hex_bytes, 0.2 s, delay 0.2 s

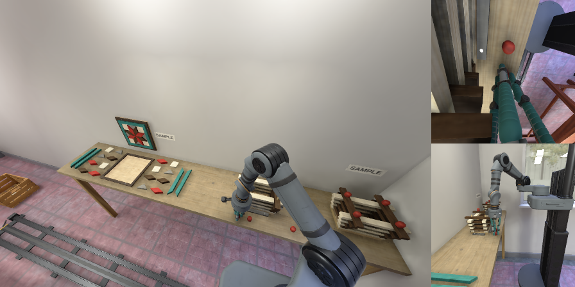R 130 848 376, 0 100 0, 60 0 -80, 24. Base. Camera 867, 0 64 77, 100 0 0

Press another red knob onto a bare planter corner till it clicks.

7FC83A6D8800800800FFF800800800
